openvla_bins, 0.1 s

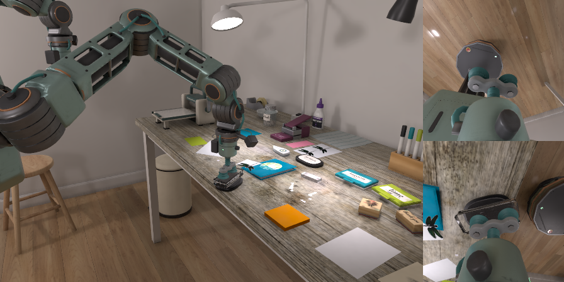R 46 94 907, 1 94 34, -54 29 -79, 40. L -433 -171 937, 0 94 33, 96 9 -27, 40. Camera 1172, 0 -94 -34

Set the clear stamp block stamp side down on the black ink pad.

128 116 124 128 128 128 255 128 128 128 128 128 128 255
